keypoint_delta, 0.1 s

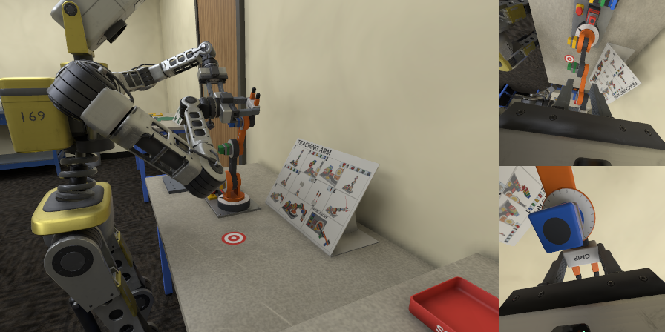R 9 89 976, 92 0 39, -34 -48 81, 55. L -128 73 1173, 22 86 -46, 91 -1 41, 32. Base. Camera 1242, 0 29 96, 100 1 0

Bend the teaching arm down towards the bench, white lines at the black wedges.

R506518468495500505514500474 L500499499499501500499501500 B500500500
